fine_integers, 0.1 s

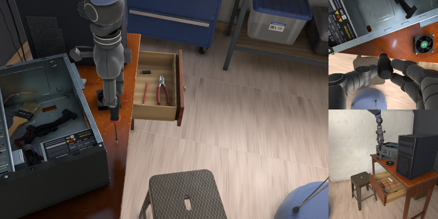R 803 -643 903, -3 -2 -100, -52 -85 3, 23, tips 0 -21 174, 15 24 177, -15 25 177. Camera 1034 -144 1470, -42 -51 -75, -82 56 8
80266,-64265,90313,29965,-8447,-364,2263,0,-2096,17443,1517,2382,17688,-1517,2452,17700

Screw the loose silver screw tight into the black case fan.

80274,-64150,90337,29966,-8444,-365,766,0,716,16045,1517,-198,16609,-1517,-121,16700
